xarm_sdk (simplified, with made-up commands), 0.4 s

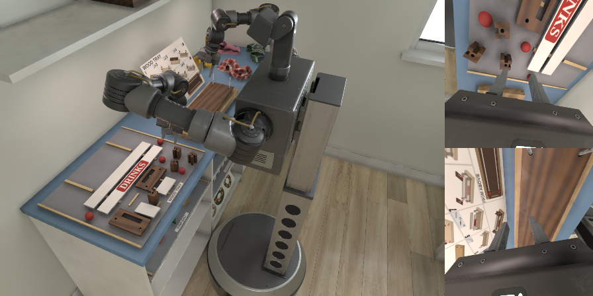R 513 -419 182, 21 15 -97, -93 -26 -24, 44. L 449 69 128, 22 -6 -97, 97 15 21, 44. Base. Camera -106 885 948, 27 -69 -67, -92 -38 3
right.set_servo_cartesian([512.6, -419.1, 181.7, -166.1, 5.0, -73.0])
right.set_gripper_position(336)
left.set_servo_cartesian([449.5, 69.1, 127.7, 167.9, 5.4, 97.7])
left.set_gripper_position(343)
base.move(0.0, 0.0, 0.0)

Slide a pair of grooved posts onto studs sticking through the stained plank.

right.set_servo_cartesian([478.6, -317.8, 172.8, -168.7, 3.6, -62.7])
left.set_servo_cartesian([427.4, 164.4, 126.4, 172.4, 3.5, 97.1])
base.move(-0.1, 0.0, 0.0)
